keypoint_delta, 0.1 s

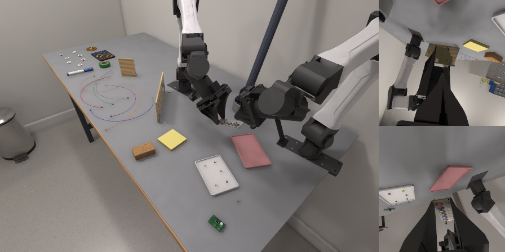R 107 442 549, 61 66 -44, 69 -17 70, 29. L 151 387 489, -61 42 67, -67 16 -72, 0. Camera 533, 1 65 76, 100 -1 0

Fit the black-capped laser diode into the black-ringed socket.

R503499499503501508491505493 L501489495500503498500503498
